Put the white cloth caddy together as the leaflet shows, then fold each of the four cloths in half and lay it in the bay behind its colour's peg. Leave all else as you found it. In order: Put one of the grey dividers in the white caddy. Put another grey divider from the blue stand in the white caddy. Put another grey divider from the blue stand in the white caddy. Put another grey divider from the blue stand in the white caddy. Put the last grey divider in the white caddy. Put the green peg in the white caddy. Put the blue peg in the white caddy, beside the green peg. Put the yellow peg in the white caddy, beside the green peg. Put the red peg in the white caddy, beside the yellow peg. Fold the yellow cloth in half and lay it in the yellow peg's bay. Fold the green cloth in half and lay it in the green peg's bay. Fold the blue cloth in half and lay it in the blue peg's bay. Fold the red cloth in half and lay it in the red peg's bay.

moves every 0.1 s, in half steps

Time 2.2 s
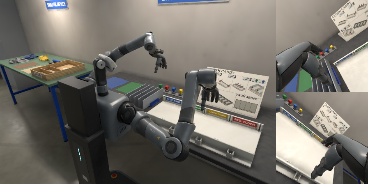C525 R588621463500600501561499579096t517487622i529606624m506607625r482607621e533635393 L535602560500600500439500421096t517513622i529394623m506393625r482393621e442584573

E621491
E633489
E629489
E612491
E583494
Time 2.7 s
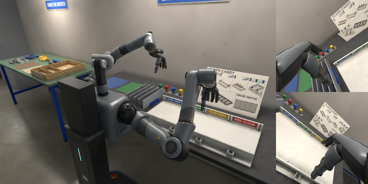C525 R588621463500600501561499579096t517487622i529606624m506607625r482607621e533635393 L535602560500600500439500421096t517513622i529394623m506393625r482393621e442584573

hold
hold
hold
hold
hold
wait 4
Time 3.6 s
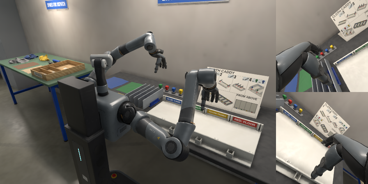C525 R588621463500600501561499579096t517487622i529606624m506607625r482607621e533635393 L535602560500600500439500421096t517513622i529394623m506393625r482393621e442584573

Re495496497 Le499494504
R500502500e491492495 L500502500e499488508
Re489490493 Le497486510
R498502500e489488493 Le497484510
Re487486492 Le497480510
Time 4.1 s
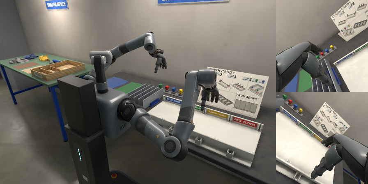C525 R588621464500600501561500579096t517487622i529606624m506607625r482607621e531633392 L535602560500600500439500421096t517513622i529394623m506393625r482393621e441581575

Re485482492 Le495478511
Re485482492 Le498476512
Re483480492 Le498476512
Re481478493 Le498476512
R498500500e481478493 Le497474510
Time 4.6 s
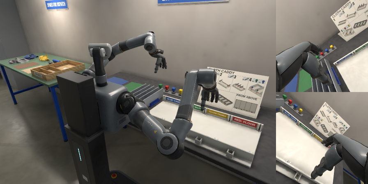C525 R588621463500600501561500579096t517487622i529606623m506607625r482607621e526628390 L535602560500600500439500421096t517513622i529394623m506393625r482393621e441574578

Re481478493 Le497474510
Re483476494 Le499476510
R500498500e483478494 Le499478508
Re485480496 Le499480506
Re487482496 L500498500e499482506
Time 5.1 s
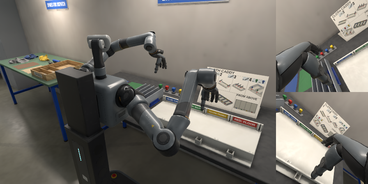C525 R588621463500600501561500579096t517487622i529606623m506607625r482607621e522622388 L535603560500600500439500421096t517513622i529394623m506393625r482393621e441567581

R498498500e490486497 Le499486504
Re494490499 L498498500e501490504
Le500494502
L500498500
hold
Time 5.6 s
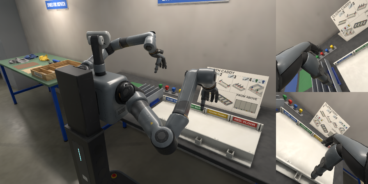C525 R588621463500600500562500579096t517487622i529606623m506607625r482607621e520619388 L535602560500600500439500421096t517513622i529394623m506393625r482393621e441565581

hold
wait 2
L499502494498502500500
L502506486492506499500
L503510477488510500500e495504505
L502512469484514498500e491500505
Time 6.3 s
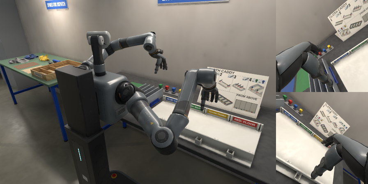C525 R588621463500600501562500579096t517487622i529606623m506607625r482607621e520619388 L535604557500600495435496424096t517513622i529394623m506393625r482393621e440566582

L500512460477518497500e489504508
L499512450473520496500e489510510
L500510441467522495500e490512512
L501504433463524493500e488514514
L500496427456524490500e484514514
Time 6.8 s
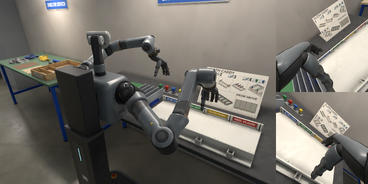C525 R588621463500600501562500579096t517487622i529606623m506607625r482607621e520619388 L535606541500595468421481441096t517513622i529394623m506393625r482393621e438568584

R500500500 L498486426452522487500e480514515
L498472426447518483500e480520517
L500458429441514480500e478520517
L503444439436510479500e476522518
L508432456434502477500e474524518
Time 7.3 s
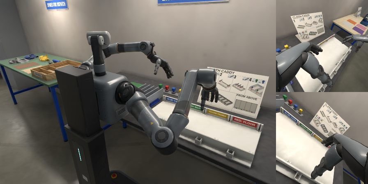C525 R588621463500600501562500579096t517487622i529606623m506607625r482607621e520619388 L536596520506566425410472468096t517513622i529394623m506393625r482393621e432572589

L513420476432494475500e474526518
L521414503430484476500e472528518
L529416532430474478500e470524516
L537426559435464481500e472522514
L538444569443456484500e479518509
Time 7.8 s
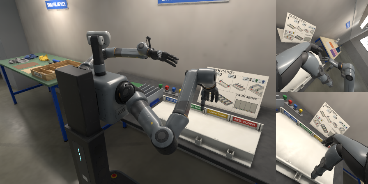C525 R588621463500600501562500579096t517487622i529606623m506607625r482607621e520619388 L544572523531508405409473468096t517513622i529394623m506393625r482393621e425578593

L535464564456454486500e484508504
L531482560466450491500
L530496568462446499500e492502503
L530496583429450514500e504512501
L531496591392458525500e510520503
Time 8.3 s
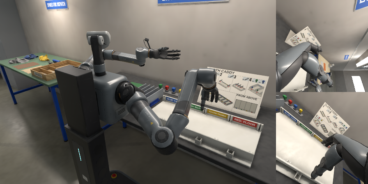C525 R588621463500600501562500579096t517487622i529606623m506607625r482607621e520619388 L554566543570469435430454446096t517513622i529394623m506393625r482393621e422580594

L531506589371466530500e514524502
L527526579363470532500e516528502
L519548564365470533500e518526499
L511566547372470534500e516526500
L503580532378470537500e514528500
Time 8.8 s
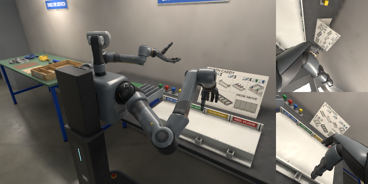C525 R588621463500600500562500579096t517487622i529606623m506607625r482607621e520619388 L561575566591462514459412524096t517513622i529394623m506393625r482393621e427587594

L491590525383466541500e512532500
L481600535387458544500e506532501
L469610553392450548500e500538502
L458610559402446548500e498540502
L446606550410444547500e492542501
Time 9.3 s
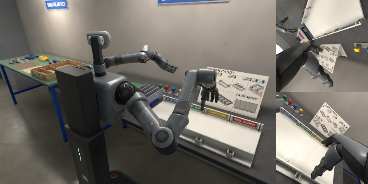C525 R588621463500600501562500579096t517487622i529606623m506607625r482607621e520619388 L553606579574540554461459583096t517513622i529394623m506393625r482393621e428598594

L442594532418448546500e492536501
L442580516426454545500e492536499
L444568506433460542500e494534499
L449552497443464538500e494526499
L453542495450470535500e494524499
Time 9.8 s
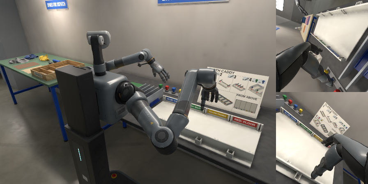C525 R588621463500600500562500579096t517487622i529606623m506607625r482607621e520619388 L536629582526592529435495576096t517513622i529394623m506393625r482393621e425608594

L460530491458476530500e496518499
L466524491467480525500e496516499
L473516492475486520500e496514499
L481512495480490515500
L490504497489494510500
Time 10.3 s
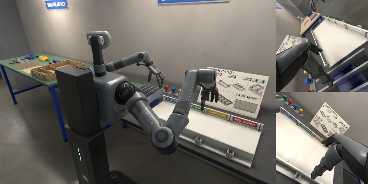C525 R588621463500600501562500579096t517487622i529606623m506607625r482607621e520619388 L527636579502600502423500564096t517513622i529394623m506393625r482393621e424612594

L494502499495498505500
hold
hold
Lm500501500r500501500
L500502500t500495502i499506501m500506500r501506500
L500504500t500489502i499511501m500512500r501511500
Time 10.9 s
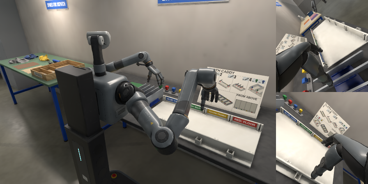C525 R588621463500600501562500579096t517487622i529606623m506607625r482607621e520619388 L526636579500600500423500563096t517510623i529398625m506397625r482397621e424612594

L500508498i499511501m500512500r501512500
L500510498t500489500i499512500m500512500r501512500
L500510498t500490500i499512500m500512500r501512500
L498512500t500490500i499511500m500512500r501512500
L498514500t500489500i499511500m500512500r501512500
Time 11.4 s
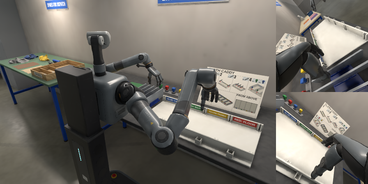C525 R588621463500600501562500579096t517487622i529606623m506607625r482607621e520619388 L525639579500600500423500563059t517493624i527417625m506417625r484417621e423613594

L500514500t500490500i499512500m500512500r501512500
L500512498t500490500i499512500m500512500r501512500
L500512498t500491500i499511500m500511500r501511500
L500514500502498500500t500490500i499506500m500505500r500505500
L498514500t500500499i500502500m500501500r500503500
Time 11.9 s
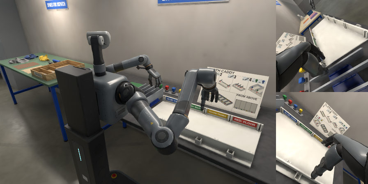C525 R588621463500600501562500579096t517487622i529606623m506607625r482607621e520619388 L526643578500600500422500563028t517478624i525433625m506432625r486432621e423615594

L498514498500500500500t500492498i499506498m500504499
L500514498t500498500i500501500m500502500
L500514498t500496500
L500514500i500499500
L498514500t501488497i500506498m500503499
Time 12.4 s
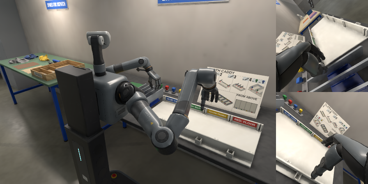C525 R588621463500600501562500579096t517487622i529606623m506607625r482607621e520619388 L525647578500600500422500563022t517474623i525435624m506434625r486433621e422617593

L498512498t500499500i500499500m500499500
L500512498t500497500i500501500m500501500
L500514498t499504501i500496501m500498500
L500514500t499502501m500499500
L498514500
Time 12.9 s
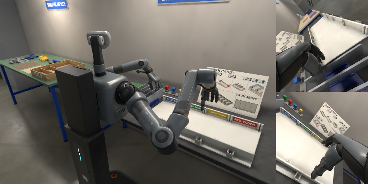C525 R588621463500600501562500579096t517487622i529606623m506607625r482607621e520619388 L525651578500600500422500563021t517472623i525434625m506434624r486433621e421619593

L498514498
L500512498
L500510498
L500510500
L500508500
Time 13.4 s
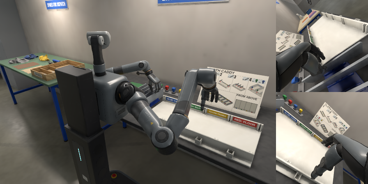C525 R588621463500600501562500579096t517487622i529606623m506607625r482607621e520619388 L525654578500600500422500563022t516472624i525434625m506434624r486433621e421620592

L500506500
hold
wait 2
L500502500
L500506500
L500510498
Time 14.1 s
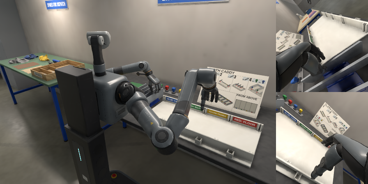C525 R588621463500600501562500579096t517487622i529606623m506607625r482607621e520619388 L525655578500600500422500563022t516472624i525434625m506434624r486433621e421621592

L500510498
L500510500
L500512500
L500512500
L500510500
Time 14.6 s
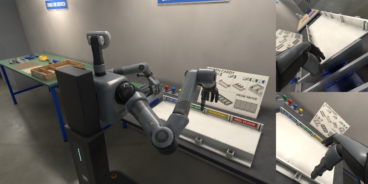C525 R588621463500600501562500579096t517487622i529606623m506607625r482607621e520619388 L525658577500600500422500563022t516472624i525434625m506434624r486433621e420622592

L500510500
L498512500
L498512500
L500510500
L500510500
